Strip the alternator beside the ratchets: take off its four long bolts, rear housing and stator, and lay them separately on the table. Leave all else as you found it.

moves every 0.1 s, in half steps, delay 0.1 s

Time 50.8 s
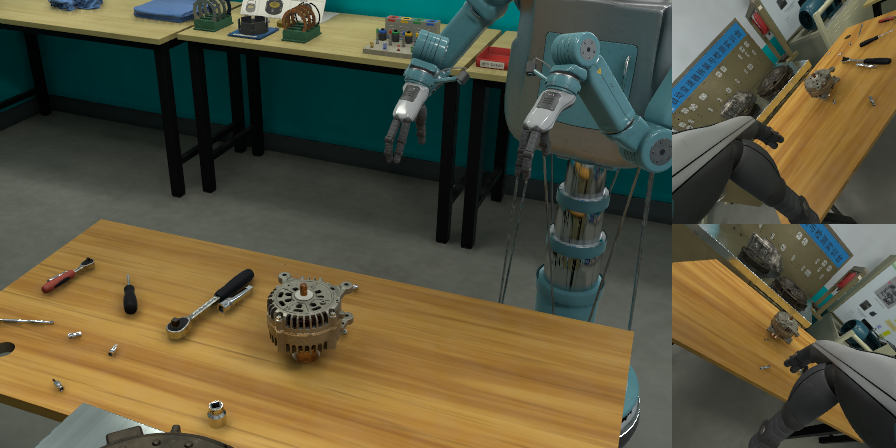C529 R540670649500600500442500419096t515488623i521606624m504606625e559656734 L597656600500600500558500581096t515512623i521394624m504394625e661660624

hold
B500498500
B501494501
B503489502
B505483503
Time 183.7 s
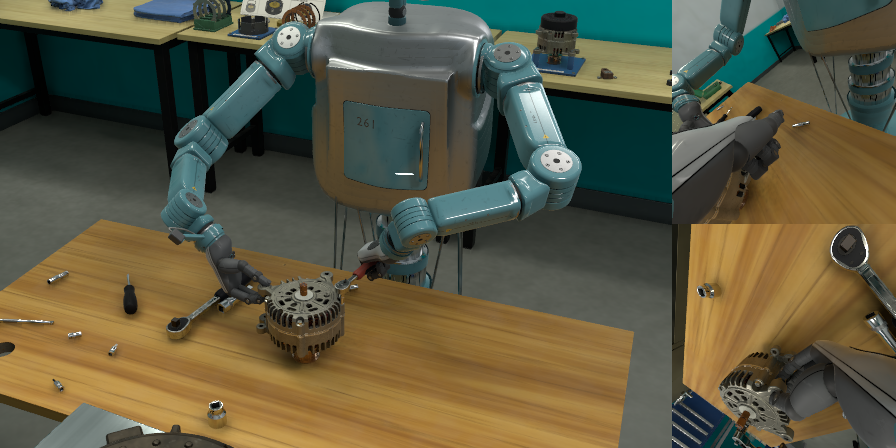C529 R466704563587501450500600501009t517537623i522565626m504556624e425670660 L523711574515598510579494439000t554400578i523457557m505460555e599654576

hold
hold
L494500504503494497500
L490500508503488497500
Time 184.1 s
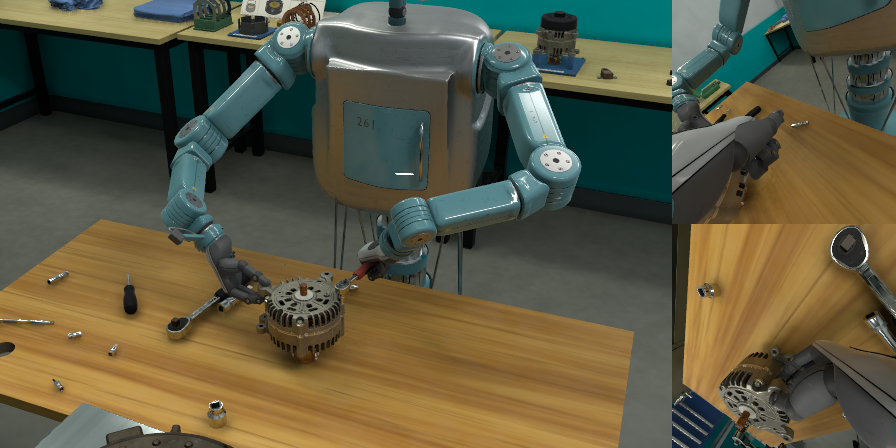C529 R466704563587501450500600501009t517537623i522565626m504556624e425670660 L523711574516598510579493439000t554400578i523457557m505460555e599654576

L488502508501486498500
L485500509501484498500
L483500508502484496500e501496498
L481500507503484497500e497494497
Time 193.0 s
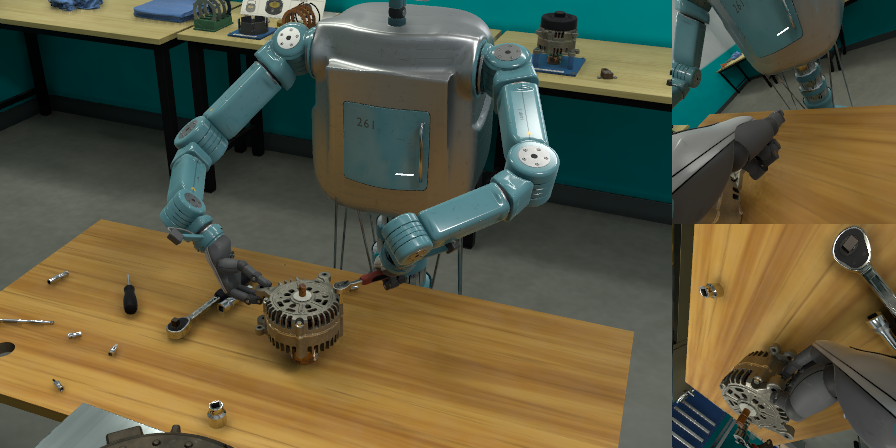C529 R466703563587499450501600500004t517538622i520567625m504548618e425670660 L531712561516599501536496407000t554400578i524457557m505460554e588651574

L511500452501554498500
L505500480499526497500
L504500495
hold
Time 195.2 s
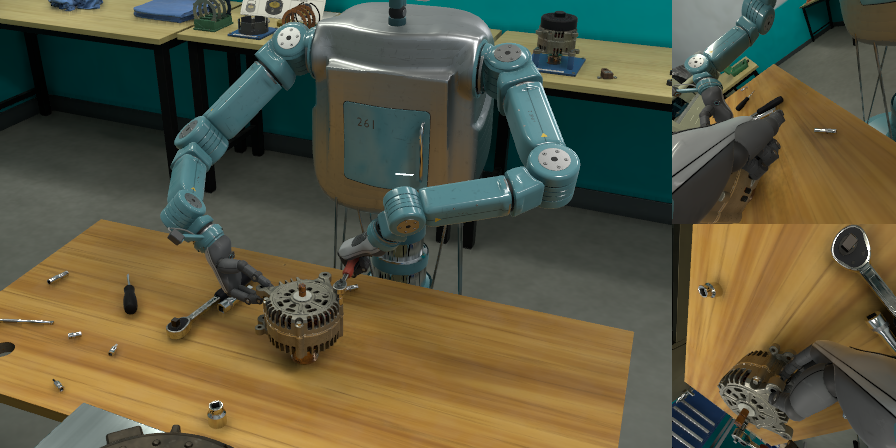C529 R466703563587499451501600500007t517537623i521566626m504553621e425671660 L511711580511599512596493472000t554400578i524457557m505460554e598653575

L454504504498462499500e476502500
L513502501501516498500e505494498
L560502494501560498500e528490497
L583502482501584498500e527490499
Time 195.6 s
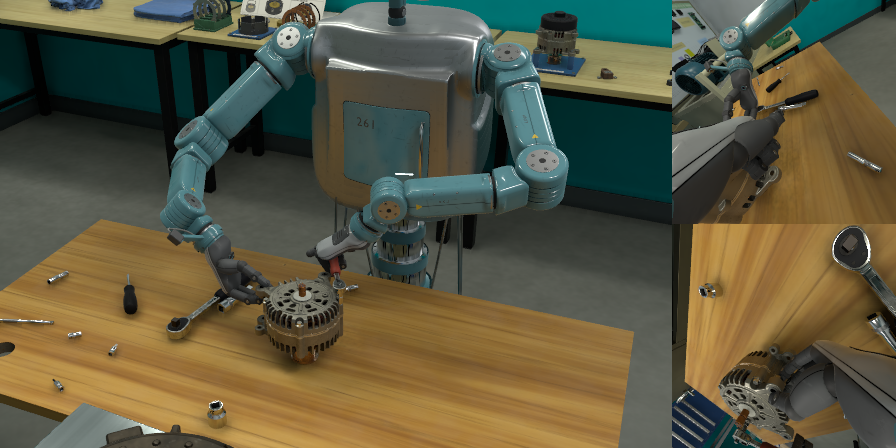C529 R466703563587499450501600500008t518537623i521566626m504553621e425670660 L503712581507599515600493499000t554400578i524457557m505460554e595653575

L590500466502596496500
L590500446503606497500
L580500429505610498500
L566498418505608498500
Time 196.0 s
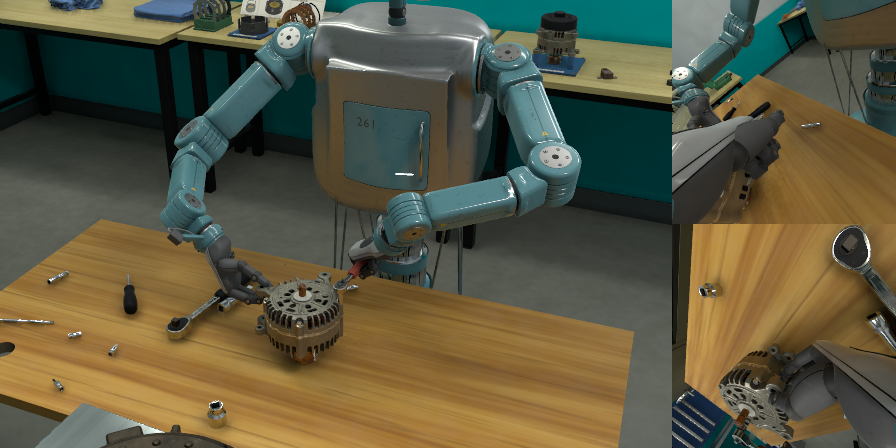C529 R466703563587499450501600500008t518537623i521566626m504553621e425670660 L521712574514599508580493440000t554400578i524457557m505460554e598652575

Ri499480493 L546498411503602497500
L528498418503588497500
L511498450503556497500
L498498505500502496500e501492498
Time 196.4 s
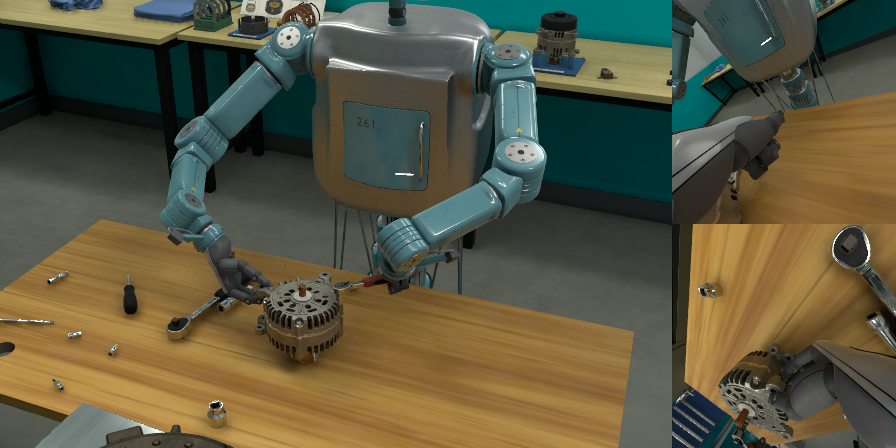C529 R466703563587499450501600500008t518537623i521566626m504553621e425670660 L532712557516599499523496403000t554400578i524457557m505460554e580649574

L486500551497454497500e573504493
L468500580499422497500e599514499
L448500591499406497500
L428500586499398497500
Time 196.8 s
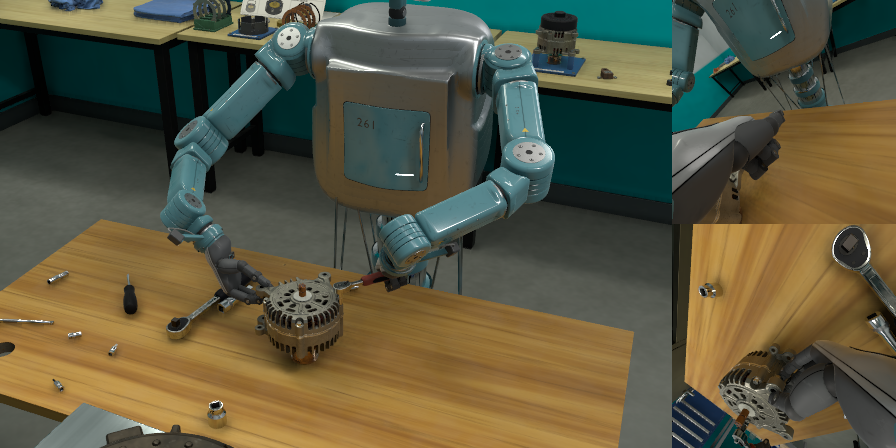C529 R466703563587499451501600500008t518537623i522566626m504553621e425671660 L529712564516599502546494411000t554400578i524457557m505460554e589649573

L415500572499398497500
L413502553499406497500
L412504535498414499500
L415504519498422499500e469498497
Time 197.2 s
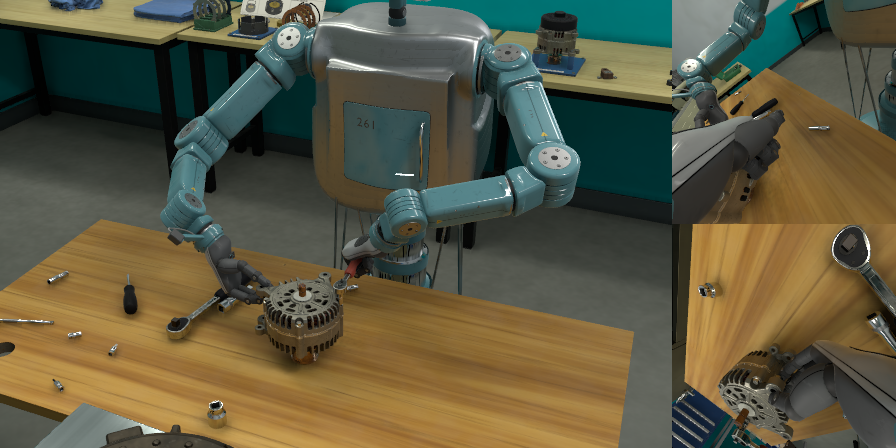C529 R466703563587499451501600500008t518537623i522566626m504553621e425671660 L513712579512599511593492465000t554400578i524457557m505460554e598652575

L433502507500440500500e464498497
L484502502501490498500e490496498
L538502499501540498500e518492499
L573502489501572498500e530490501
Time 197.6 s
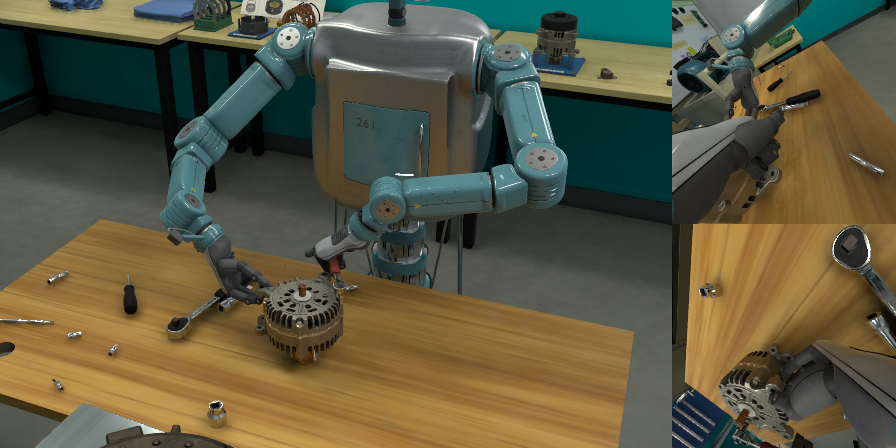C529 R466703563587499450501600500008t518537623i522566626m504553621e425671660 L501712581506599515600493503000t554400578i524457557m505460554e594652574

L584502474501588498500e522494501
L587500458503598497500e501496498
L586500440505606498500e471494496
L576500424505608498500e442488493
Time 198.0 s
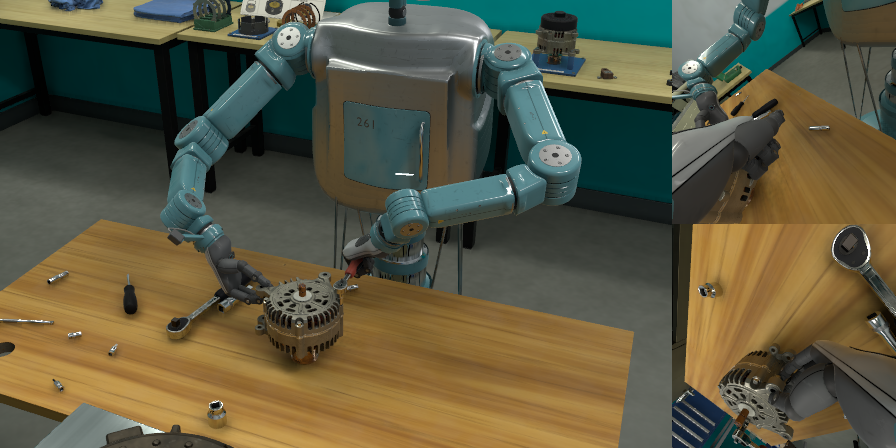C529 R466703563587499450501600500008t518537623i522566626m504553621e425671660 L518712576513599509586493449000t554400578i524457557m505460554e598651574

Rt504529486 L560500411503608497500e408482496
L539500414503596497500e390480501
L520500426503580497500
L506500468502536496500
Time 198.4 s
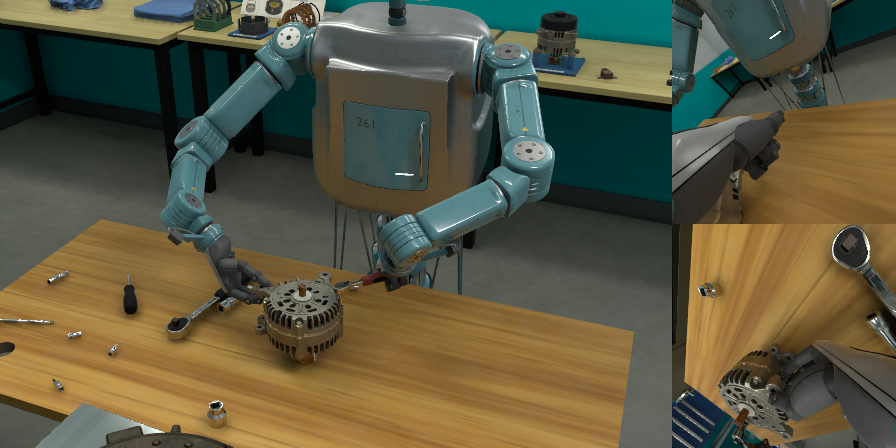C529 R466703563587499451501600500008t518537623i522566626m504553621e425670660 L531712559516599500531495405000t554400578i524457557m505460554e583648573

L493500525500480496500
L478500569497436497500
L458500589499412497500e598514500
L440502589499402497500e582510504
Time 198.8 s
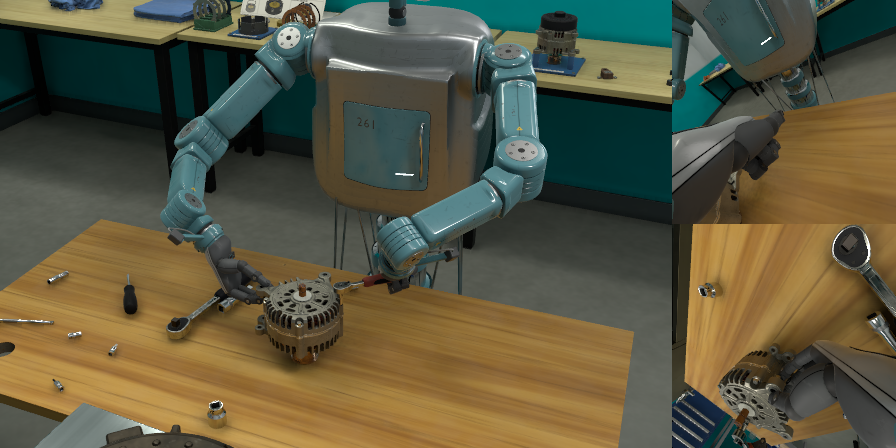C529 R466703563587499451501600500008t518537623i522566626m504553621e425671660 L531711561516599500537494407000t554400578i524457557m505460554e586649573

L425502580500398496500e554508507
L415502563501402498500e524506504
L410502543501408498500e496500500
L412504526499416497500e475498497
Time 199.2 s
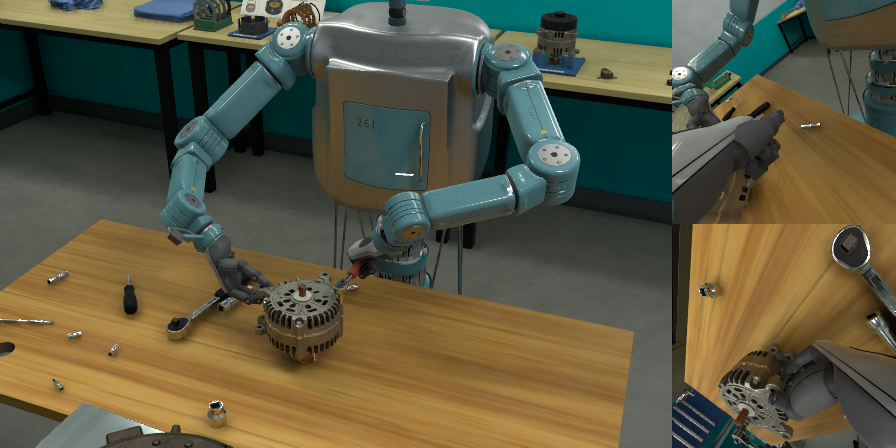C529 R466703563587499451501600500008t518537623i522566626m504553621e425671660 L516711578513599510589493455000t554400578i524457557m505460554e598651574

L417504513498426499500e461500498
L452502505500458500500e474500499
L509502500501512498500e504496500
L555502494501556498500e527494499
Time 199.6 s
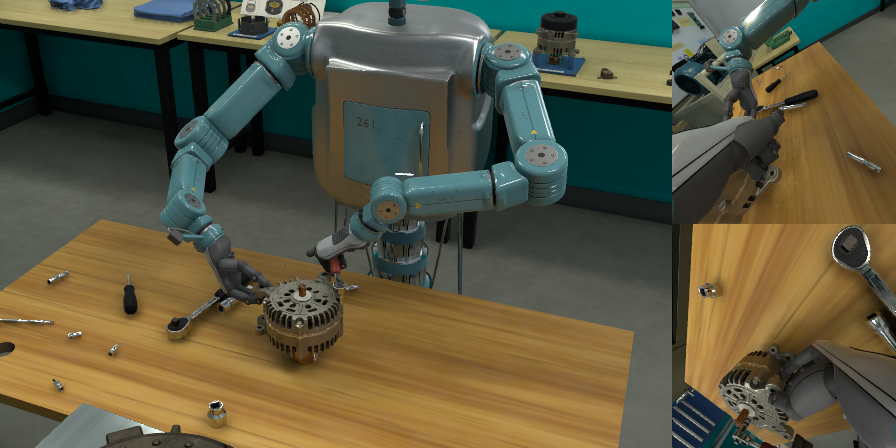C529 R466703563587499450501600500008t518537623i522566626m504553621e425670660 L501711581506599515600493505000t554400578i524457557m505460554e593650574

L580502483501580498500e529496500
L584502470503590499500e515498500
L586502451503600497500e489496500
L583500432503606497500e460494495
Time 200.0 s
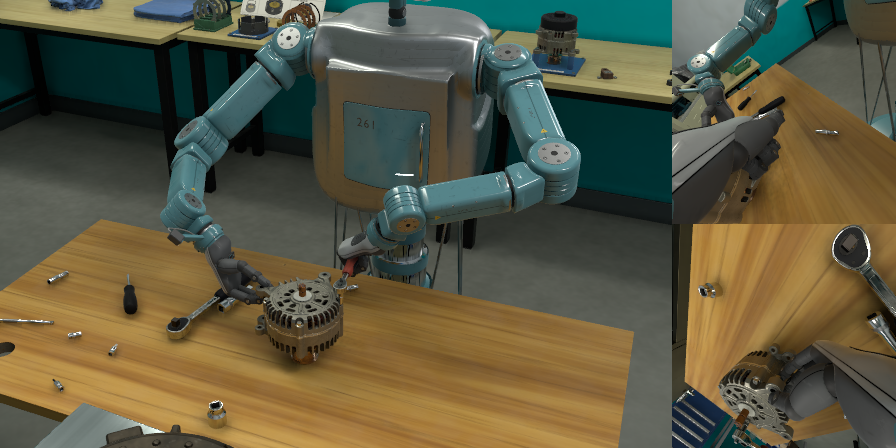C529 R466703563587499450501600500008t518537623i522566626m504553621e425671660 L515711578512599511591494459000t554400578i524457557m505460554e599650574

Rt505529485i499481494 L570500417505608498500e428488494
L551502411505604498500e400484499
L532500414503592497500
L515500437502566496500
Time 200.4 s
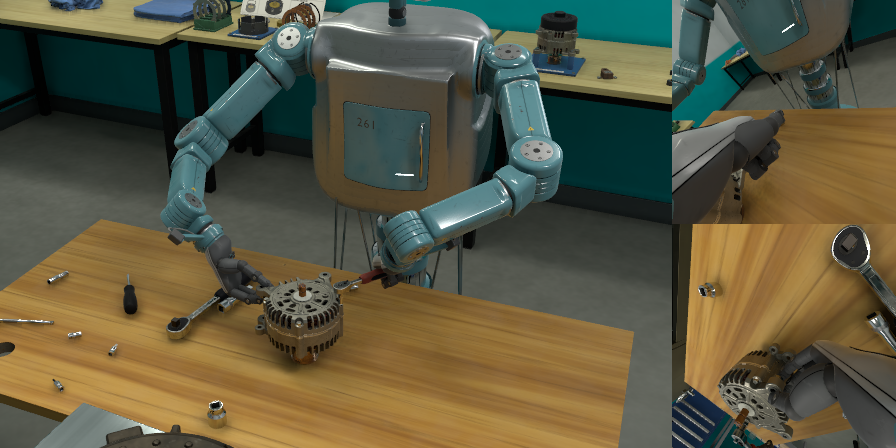C529 R466703563587499451501600500007t518537623i522566626m504553621e425671660 L530711562515599502540495408000t554400578i524457556m505460554e587648573

L501500494502512496500
L487500543500462496500
L473500575498426495500e594510496
L451502590497406497500e594510501
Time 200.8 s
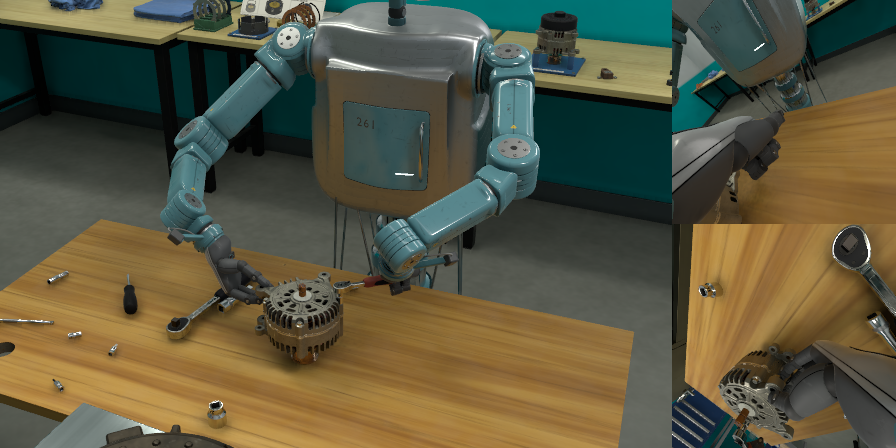C529 R466703563587499451501600500007t519537623i522566626m504553621e425671660 L532711559516599500528495404000t554400578i524457556m505460554e582648573

L432502588499398497500e575510505
L419502573501398498500e541508505
L412504555501404498500e510500502
L409504536499410497500
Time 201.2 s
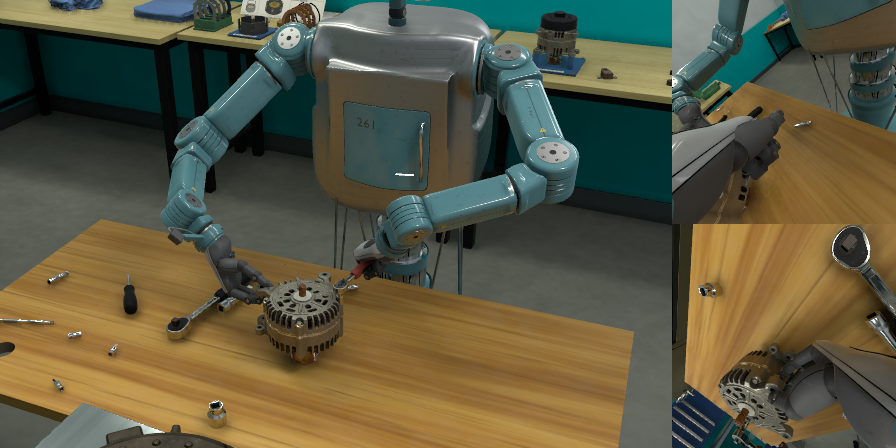C529 R466703563587499451501600500007t519537623i522566626m504553621e425671660 L519711576514599509584493446000t554400578i524457557m505460554e598649574

L415504519499420497500
L424506508498432499500
L473504501500478500500
L529504498501530498500
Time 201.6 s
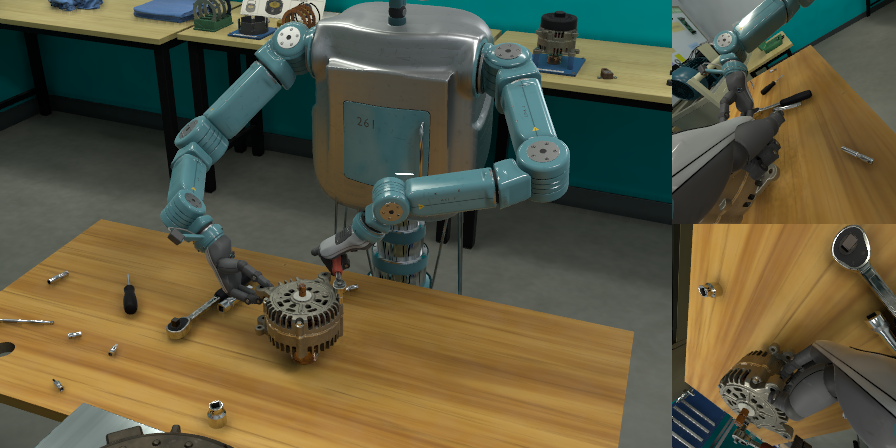C529 R466703563587499451501600500007t519537623i522566626m504553621e425670660 L501711581507599515600493503000t554400578i524457557m505460554e593649573

L568504491501566498500
L580504479501582498500
L584502463503592497500
L586502445503602497500
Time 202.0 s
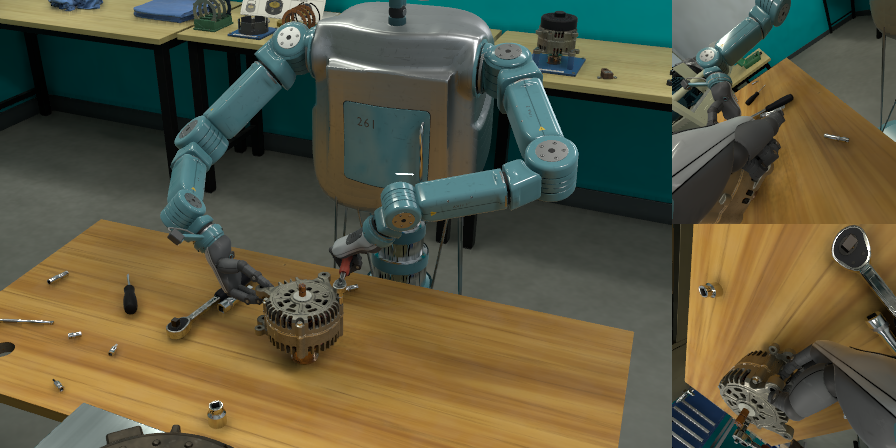C529 R466703563587499450501600500007t519537623i522566626m504553621e425670660 L512711580510599511595494469000t554400578i524457557m505460554e598648574

L579502426505608498500
L565502413505608498500e419484494
L545500409503600497500
L526502417503586497500
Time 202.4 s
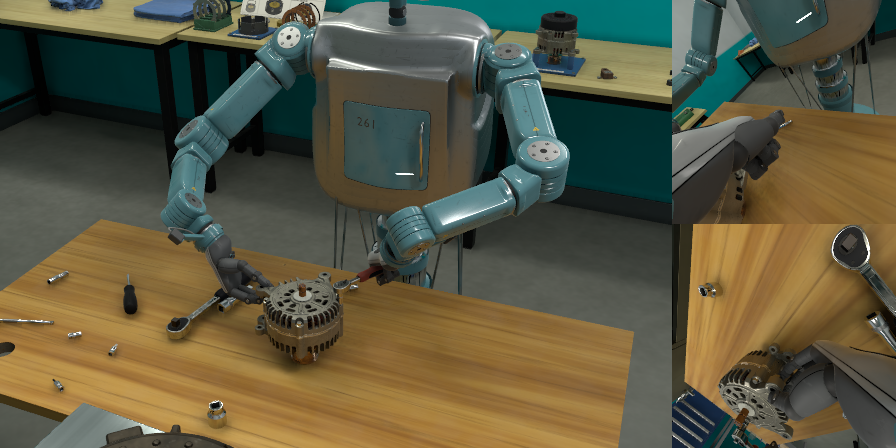C529 R466703563587499451501600500007t519537623i522566626m504553621e425670660 L529711565515599503550495414000t554400578i524457557m505460554e591648573

L511500441502562496500
L504500471502532496500
hold
L500498500500504496500
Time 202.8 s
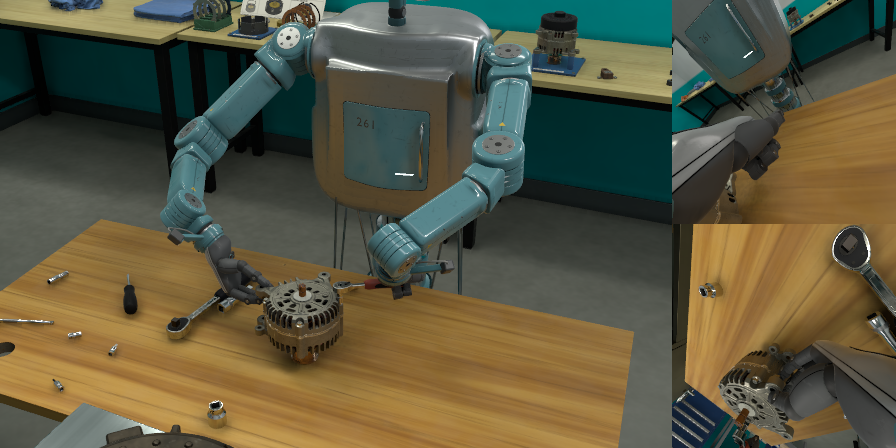C529 R466703563587499450501600500007t519537623i522566626m504553621e425671660 L532711553515599498509496400000t554400578i524457556m505460554e573646574

hold
hold
L495500526501476498500
L485502557498446499500
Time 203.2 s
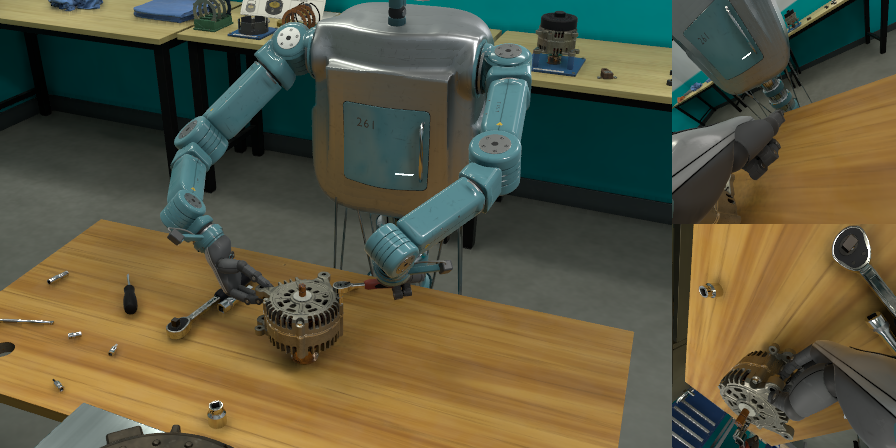C529 R466703563587499450501600500007t519537623i522566626m504553621e425671660 L533711553516599497508496400000t554400578i524457557m505460554e572646574

L473502580498422499500e609510492
L454500589499406497500e598510500
L435502587499398497500e575510505
L421502574499398497500e546506505
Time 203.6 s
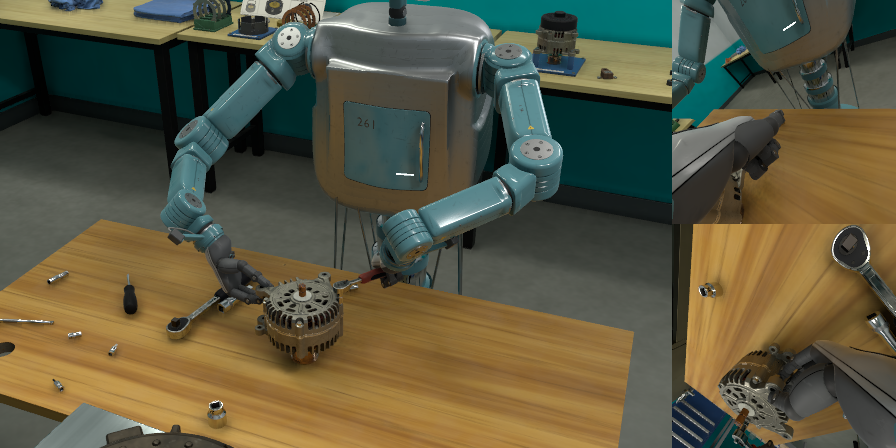C529 R466703563587499451501600500007t519537623i522566626m504553621e425671660 L527711567516599504556494418000t554400578i524457557m505460554e592648573

L414502555501404498500e515496500
L413502538501412498500
L418504522498422499500
L423506509498430499500
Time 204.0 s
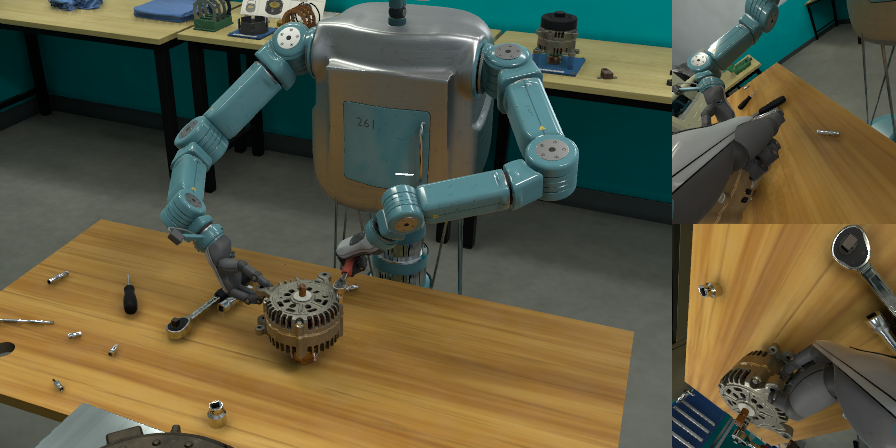C529 R466703563587499451501600500007t519537623i522566626m504553621e425671660 L510711580511599512596493474000t554400578i524457557m505460554e597648573

L462502502501466498500
L518504499501520498500
L563504491501562498500
L581502481503580499500
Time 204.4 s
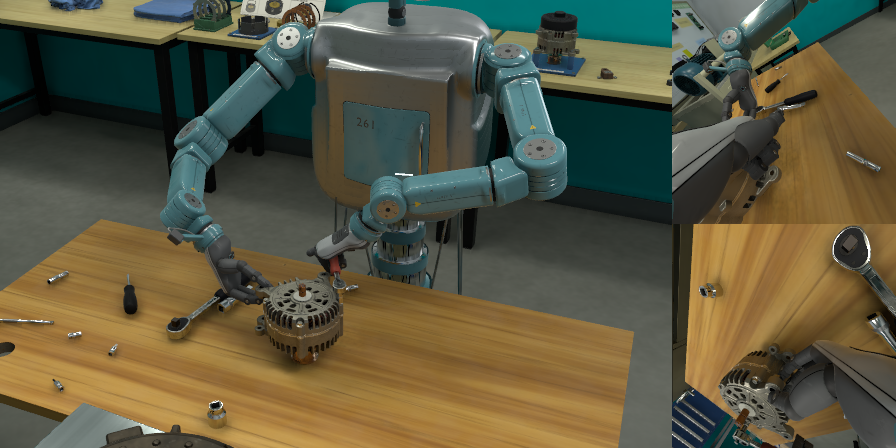C529 R466703563587499450501600500007t519537623i522566626m504553621e425671660 L503711581507599514600493498000t554400578i524457557m505460554e594647573

L585502466503590497500
L587502449503600497500
L581500431505606498500e460494497
L567500418505606498500e426488493
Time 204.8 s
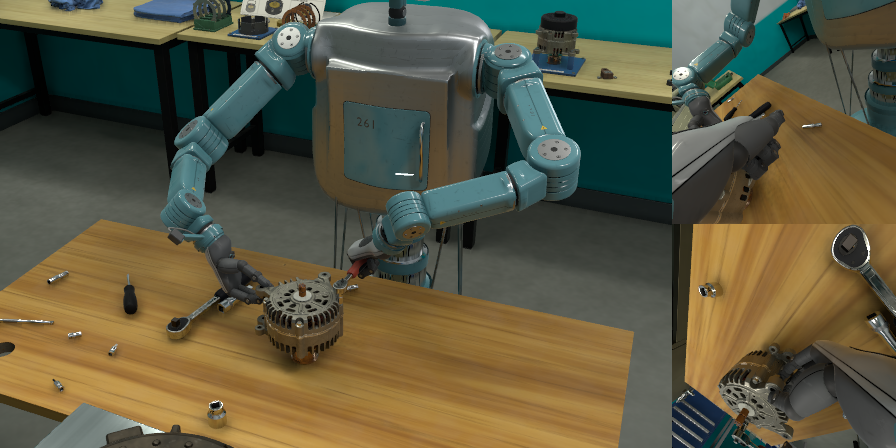C529 R466703563587499451501600500007t519537623i522566626m504553621e425671660 L520711575514599507580493441000t554400578i524457557m505460554e598648573

L549500410505602498500e400484499
L531500415503590497500e387488508
L515498443504560495500
L501498498502506495500
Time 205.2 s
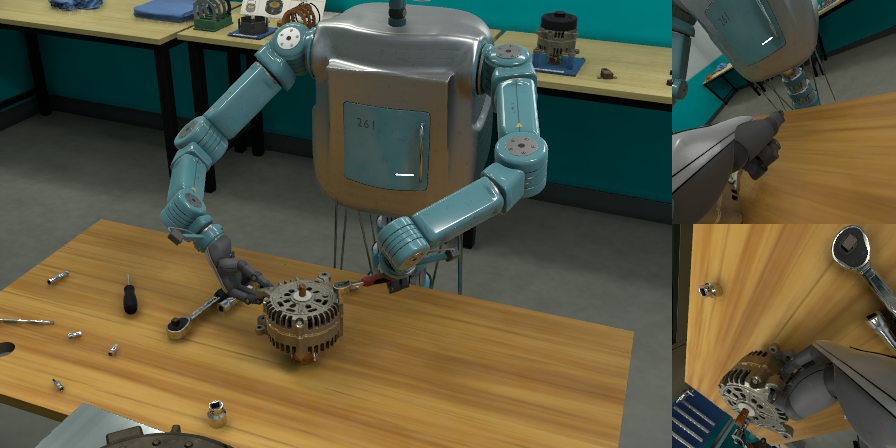C529 R466703563587499451501600500007t519537623i522566626m504553621e425671660 L532711557515599499524495403000t554400578i524457557m505460554e581646573

L487498549500456496500
L468500580499422497500e599506494
L451500590499406497500
L431500585499398497500
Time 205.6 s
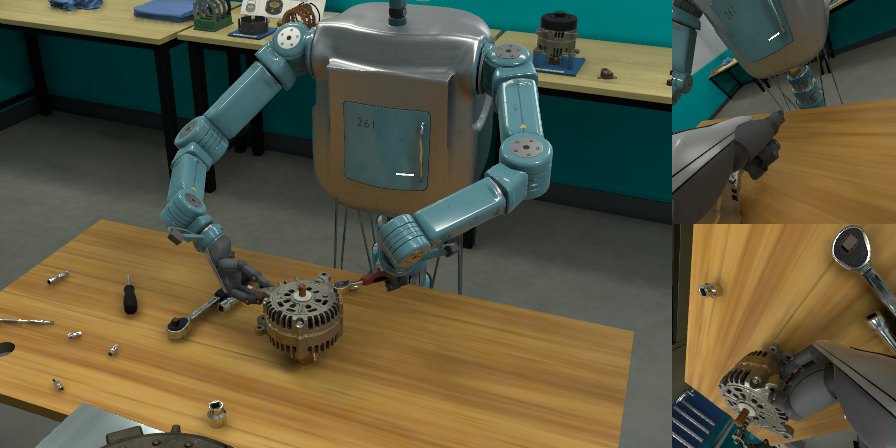C529 R466703563587499451501600500007t519537623i522566626m504553621e425671660 L530711564516599502544494410000t554400578i524457557m505460554e588647572

Rt504530485 L418502571499398497500
L413500551501406498500
L412502535500414500500e482490496
L417502520500422500500e468486494
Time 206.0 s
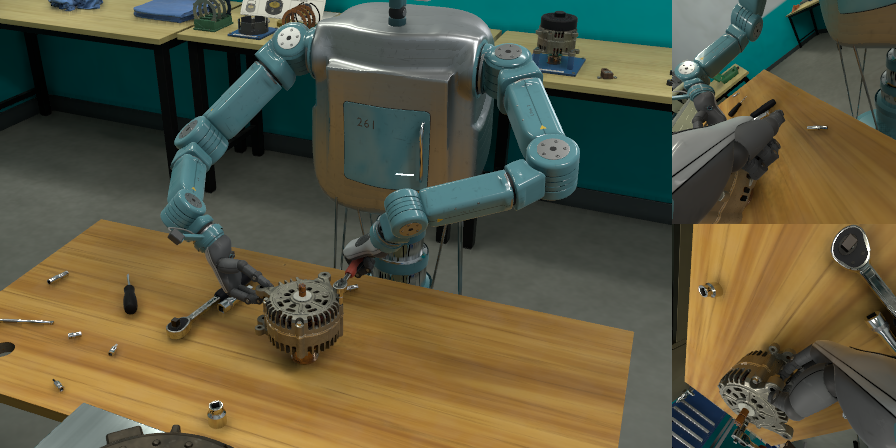C529 R466703563587499451501600500007t519537623i522566626m504553621e425671660 L514711579512599511592492462000t554400578i524457557m505460554e597647573

L429504507500434500500e460492497
L475502502501478498500e483494499
L529502498501530498500e516496498
L565502492501564498500e535500500
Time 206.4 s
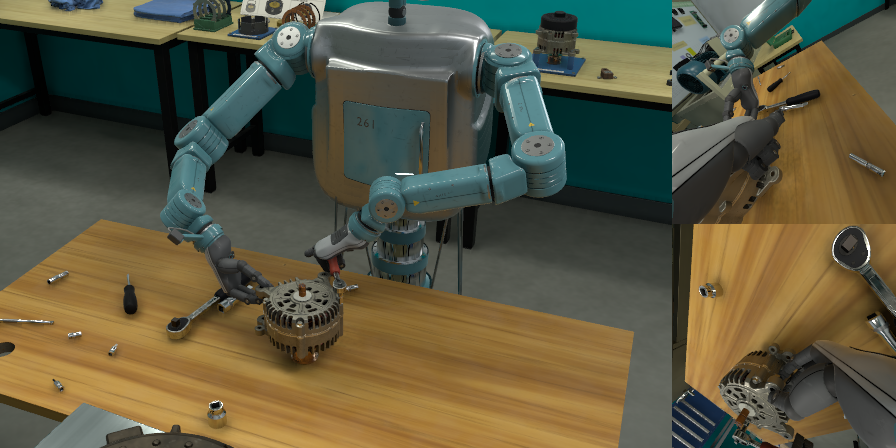C529 R466703563587499450501600500007t519537623i522566626m504553621e425670660 L501711581506599515600493504000t554400578i524457557m505460554e592645572

L579500481503580497500e529506504
L583500467503588497500e514508504
L585500448505598498500e488506501
L580500429505606498500e457500498
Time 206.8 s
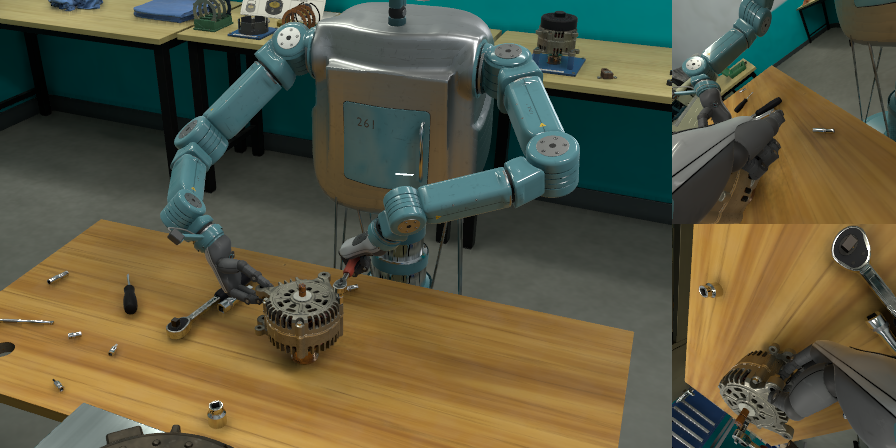C529 R466703563587499451501600500007t519537623i522566626m504553621e425671660 L516711578513599510589493455000t554400578i524457557m505460554e598646573

L567500414505608498500e424496499
L547500409505602498500e398490502
L528500418505588498500e387490508
L511500450503554497500e417492509
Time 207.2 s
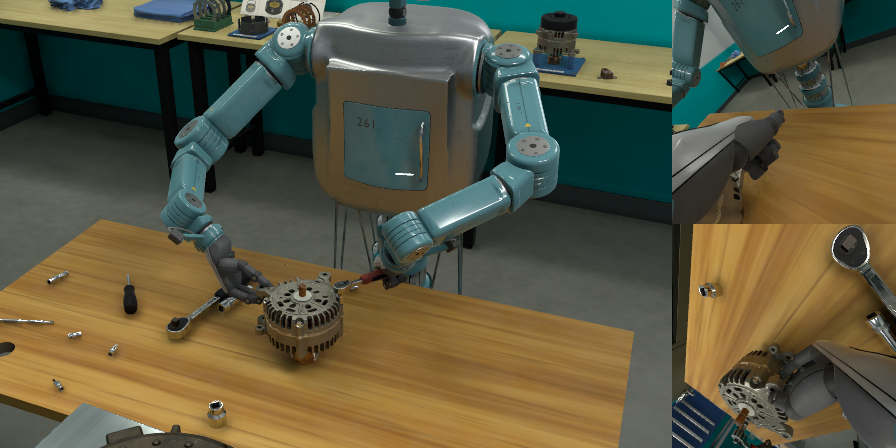C529 R466703563587499451501600500007t519537623i522566626m504553621e425671660 L531711561516599500536495407000t554400578i524457557m505460554e585646572

L498500504502500496500e497500503
L486500551500452496500e565506496
L468500582500420496500e594506496
L448500591500404496500
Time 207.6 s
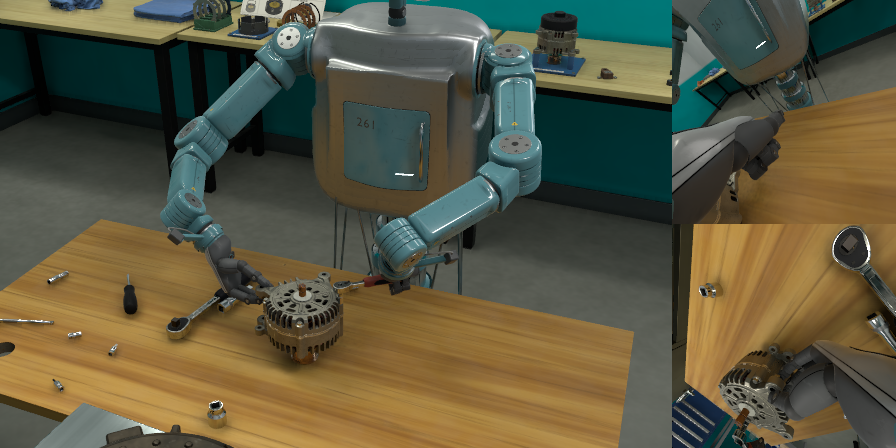C529 R466703563587499451501600500007t519537623i522566626m504553621e425670660 L531711559516599499530494405000t554400578i524457557m505460554e583645572

L430502583501398498500
L419500569501400498500
L416502550501408498500e505490498
L415502532501416498500
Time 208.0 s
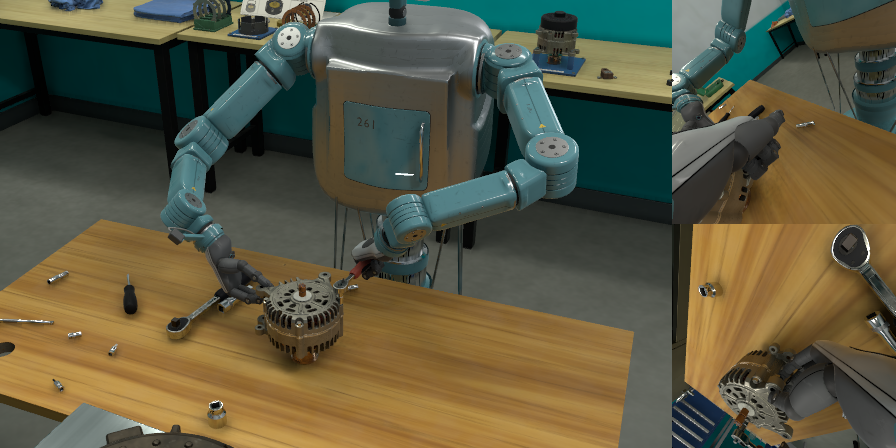C529 R466703563587499451501600500007t519537623i522566626m504553621e425671660 L518711576514599509585493448000t554400578i524457557m505460554e597647573

L419502519500424500500
L427504507500434500500
L473504501500478500500
L529502498501530498500
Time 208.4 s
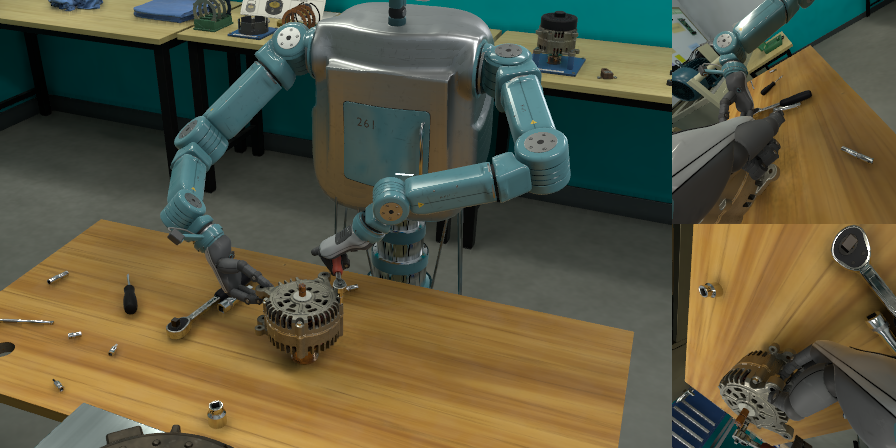C529 R466703563587499450501600500007t519537623i522566626m504553621e425671660 L501711581507599515600493502000t554400578i524457557m505460554e592644572

L568504491501564498500
L580502479503580499500e532520508
L584502465503588497500e518526508
L585502448505598498500e489516504
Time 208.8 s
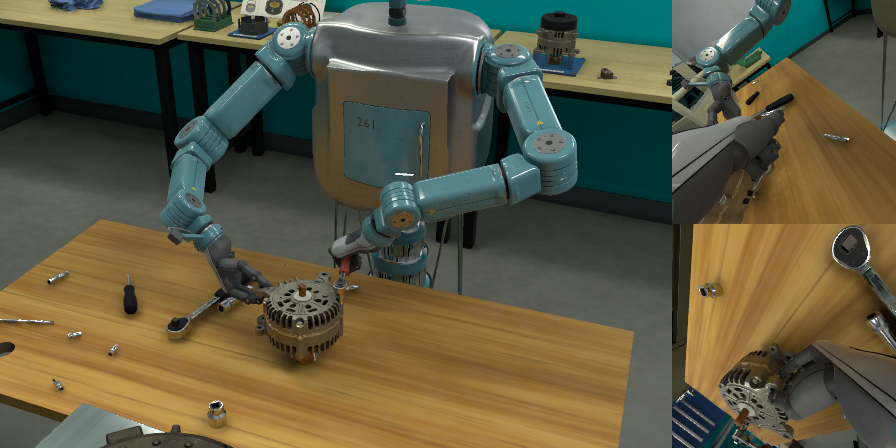C529 R466703563587499451501600500007t519537623i522566626m504553621e425670660 L512711580511599511595493469000t554400578i524457557m505460554e597645572

L580502429505606498500e457502498
L567502414505608498500e424494499
L549500410506600496500e396490502
L528500418504586495500e387488508
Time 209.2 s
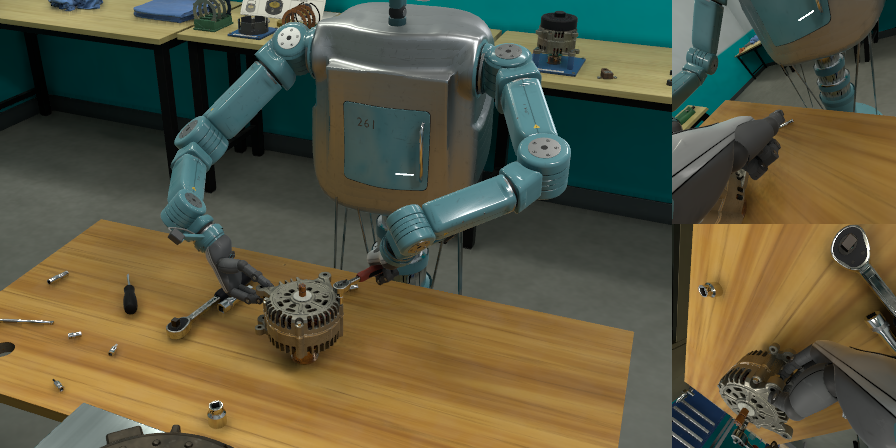C529 R466703563587499451501600500007t519537623i522566626m504553621e425671660 L528711566515599502551494414000t554400578i524457557m505460554e591647573

L512502448503556497500e416492511
L497500501502502496500
L486500551500452496500
L467500584500418496500
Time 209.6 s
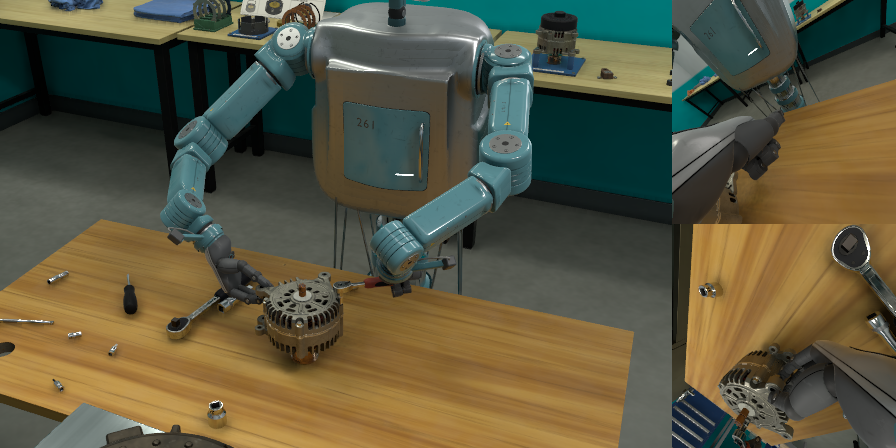C529 R466703563587499451501600500007t519537623i522566626m504553621e425671660 L532711556516599498518495402000t554400578i524457556m505460554e578645573

L448502591500404496500e589508503
L429502584499396497500e566506505
L417502568501398498500e536500503
L414504549501406498500e507494499
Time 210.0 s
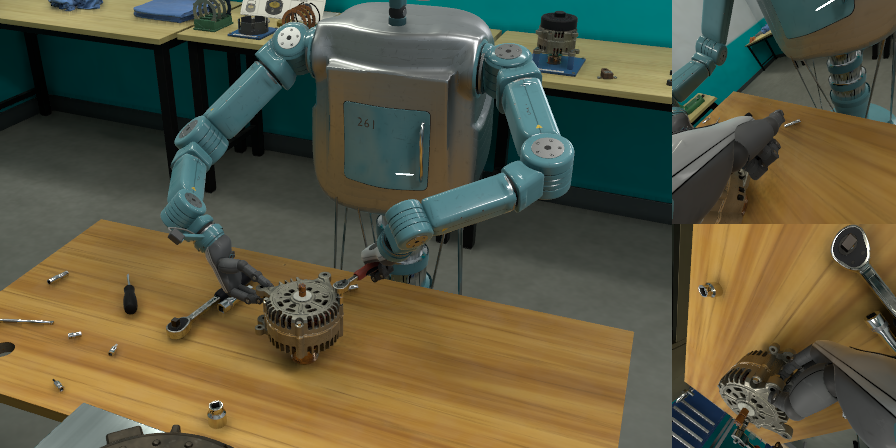C529 R466703563587499451501600500007t519537623i522566626m504553621e425670660 L522711573515599506575492434000t554400578i524457557m505460554e596647573

Rt505530484i498481494 L414504531501414498500e482490496
L419504519500424500500e467492496
L431504506500436500500e461496498
L479504502501482498500e487496499
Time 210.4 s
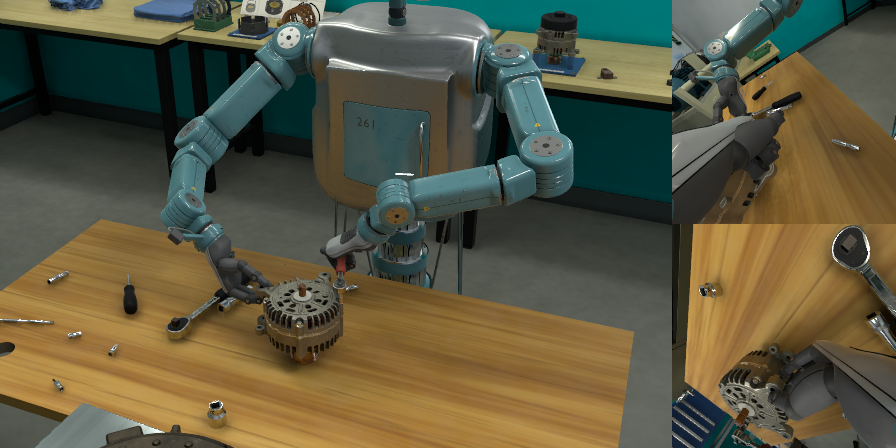C529 R466703563587499451501600500007t519537623i522567626m504553621e425670660 L504711581508599514599493492000t554400578i524457557m505460554e594646572

L534504498501534498500e518496499
L571504488501568498500e537498501
L581502477503580497500
L582504464503588497500
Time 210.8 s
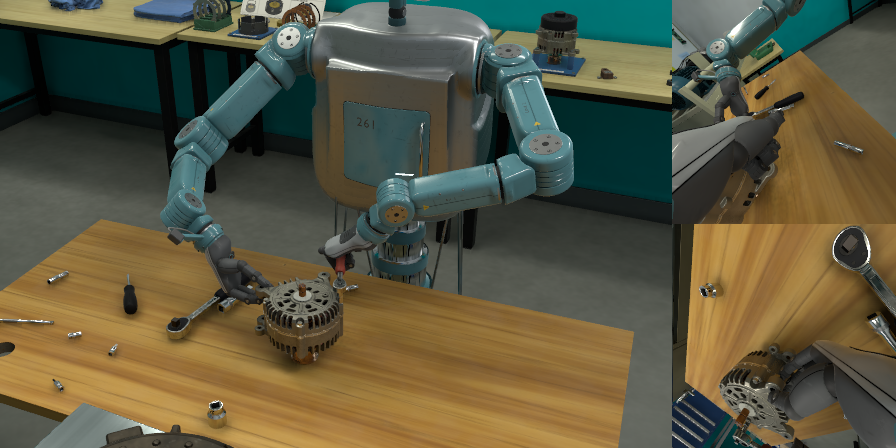C529 R466703563587499450501600500007t519538623i522567626m504553621e425671660 L508711581509599512598493482000t554400578i524457557m505460554e596645572

L584502446505598498500
L581502427505606498500
L567502414505608498500
L546500411506600496500e394482501
